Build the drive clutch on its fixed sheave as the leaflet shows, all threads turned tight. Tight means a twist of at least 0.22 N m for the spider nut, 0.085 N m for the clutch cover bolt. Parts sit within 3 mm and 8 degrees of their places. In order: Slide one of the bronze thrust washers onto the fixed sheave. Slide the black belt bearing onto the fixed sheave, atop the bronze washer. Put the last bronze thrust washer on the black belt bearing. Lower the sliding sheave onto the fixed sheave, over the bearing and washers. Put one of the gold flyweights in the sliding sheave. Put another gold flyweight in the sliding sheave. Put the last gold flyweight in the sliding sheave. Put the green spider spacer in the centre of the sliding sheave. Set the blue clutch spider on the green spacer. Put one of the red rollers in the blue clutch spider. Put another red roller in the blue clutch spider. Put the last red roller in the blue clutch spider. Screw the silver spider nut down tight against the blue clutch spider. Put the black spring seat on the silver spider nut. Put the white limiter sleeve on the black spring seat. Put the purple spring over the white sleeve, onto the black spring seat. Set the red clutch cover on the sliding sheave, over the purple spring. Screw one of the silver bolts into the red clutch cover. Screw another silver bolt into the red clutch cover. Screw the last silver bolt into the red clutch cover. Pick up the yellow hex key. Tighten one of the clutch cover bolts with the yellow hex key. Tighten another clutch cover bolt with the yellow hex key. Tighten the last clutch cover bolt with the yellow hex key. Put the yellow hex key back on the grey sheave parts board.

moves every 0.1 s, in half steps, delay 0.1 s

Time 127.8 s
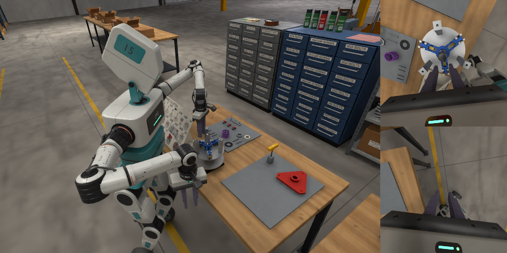C534 R492693396500600500404500473030e423625364 L508696525501600500454500411035e501621600

L562478583502516502504
L571516592502516500500
L571540592502516500500
L571548592502516500500
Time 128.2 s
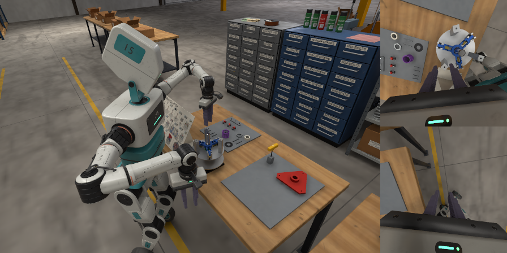C534 R492693396500600500404500473030e423625364 L520689541500600499445499416039e492625611

L571550592502516500503
L569552592502516500500e478524521
L569552592502516498500
L571550592502516498500
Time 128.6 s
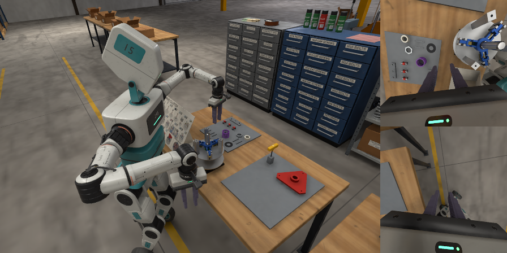C534 R492693396500600500404500473030e423625364 L535699561499600499435499424042e486633618

L571550592502516498504
L571550592502516498500
L571552592502516498500
L571552592504516500500
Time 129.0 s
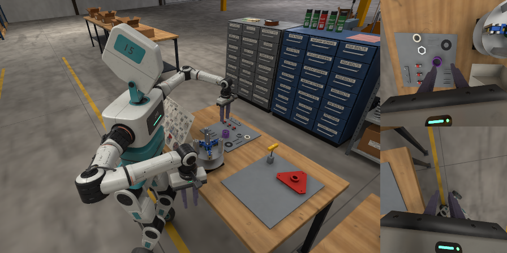C534 R492693396500600500404500473030e423625364 L551709580500600499427499432046e486637619

L569554590504516500503e533506474
L564564585502516498500e539512469
L557572576502514498500
L541574556504510498500
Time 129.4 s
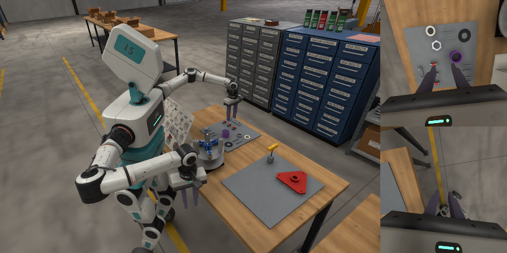C534 R492693396500600500404500473030e423625364 L566721600499600499419498441049e494639613

L524568531
L510550515502502498500
L505530505
hold
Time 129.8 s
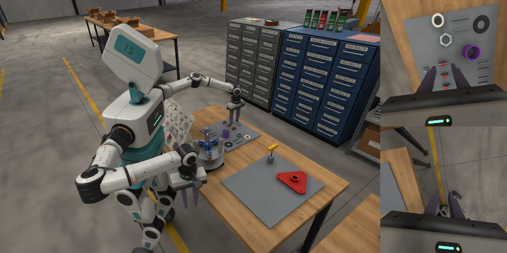C534 R492693396500600500404500473030e423625364 L571735608499600499416499445049e500646607

L500504500
hold
hold
hold
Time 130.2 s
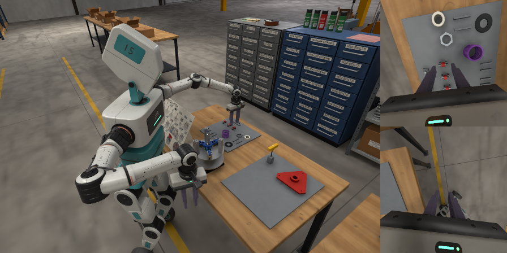C534 R492693396500600500404500473030e423625364 L572736608500600500416500445049e500646607

L500514500
L500528500500498500500
L502538500
L500542502
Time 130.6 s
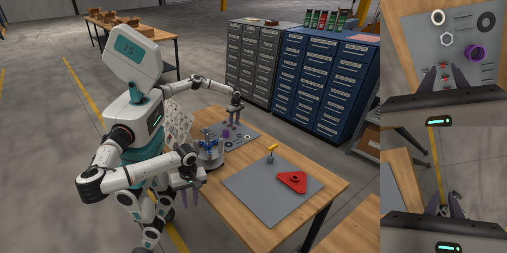C534 R492693396500600500404500473030e423625364 L572740608500600500417500445049e501648606

L500532502
L500518500502500498477
hold
L500502500500500500500
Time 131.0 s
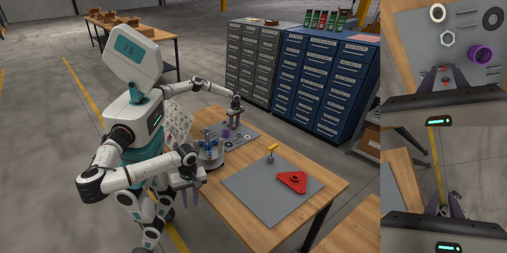C534 R492693396500600500404500473030e423625364 L572746608500600500417501445049e502651605

hold
hold
hold
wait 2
L500484500
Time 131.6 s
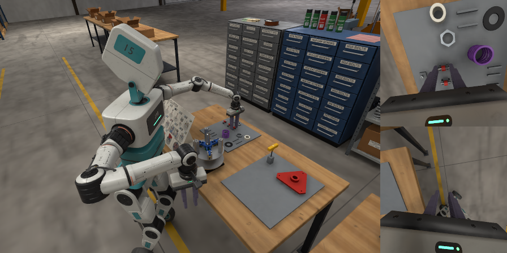C534 R492693396500600500404500473030e423625364 L572746608500600500417500445037e502651605

L500464498
L495436493
L488416481500502500500
L477410460500506500500
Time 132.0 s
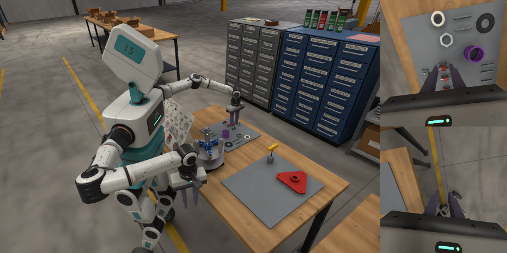C534 R492693396500600500404500473030e423625364 L571733606501600500416501445037e498645609

L467414440500510502500e471458526
L456428421500512502500e474466521
L449442409498514502500e478476517
L446450406498514502500
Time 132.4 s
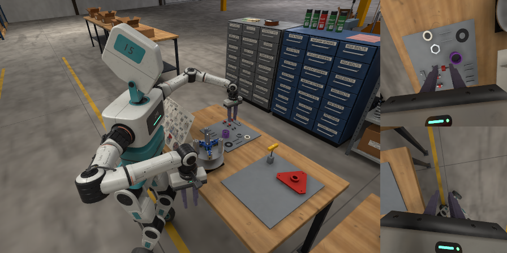C534 R492693396500600500404500473030e423625364 L563718592501600501413502452037e493638614

L446454402498514504500
L446458400500516504500
L448458399500516502500
L446456400498514502500
